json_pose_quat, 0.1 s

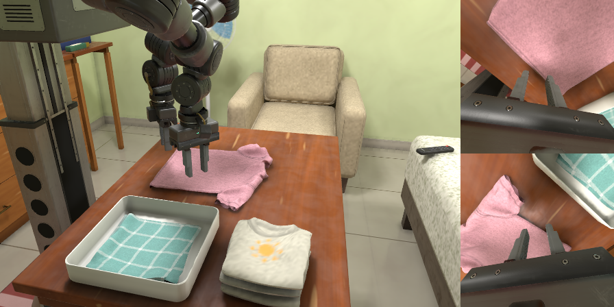R 428 -154 87, 1 0 -100, -67 -74 -1, 33. L 292 -13 82, 0 -2 -100, 58 -81 1, 33. Camera 677 -901 510, -19 88 -44, 98 21 0
{"right": {"position": [0.428, -0.154, 0.087], "rotation": [0.003, -0.933, 0.361, -0.002], "gripper": 0.033}, "left": {"position": [0.292, -0.013, 0.082], "rotation": [0.008, 0.953, 0.304, -0.003], "gripper": 0.033}}

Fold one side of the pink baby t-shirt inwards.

{"right": {"position": [0.447, -0.157, 0.086], "rotation": [0.000, -0.948, 0.320, -0.002]}, "left": {"position": [0.294, -0.033, 0.080], "rotation": [0.009, 0.971, 0.239, -0.009]}}
